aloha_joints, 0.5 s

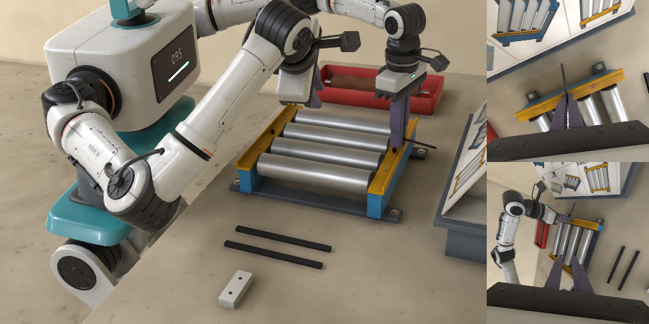R joints 84 43 -47 95 -65 92 -120, 453 -94 301, 0 71 -71, 0 -71 -71, 22. L joints 102 15 -100 59 103 -90 21, 582 115 109, 0 0 -100, -38 -93 0, 4. Torso joints 280. Base. Camera 677 -1054 755, -31 80 -51, 95 32 -8
[1.780, 0.268, -1.753, 1.037, 1.804, -1.567, 0.363, 0.03, 1.469, 0.745, -0.814, 1.655, -1.126, 1.606, -2.096, 0.17, 0.280, 0.000, 0.000, 0.000]

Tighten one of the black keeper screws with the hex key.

[1.747, 0.282, -1.681, 1.077, 1.745, -1.600, -0.758, 0.00, 1.469, 0.745, -0.814, 1.655, -1.126, 1.607, -2.095, 0.17, 0.280, 0.000, 0.000, 0.000]
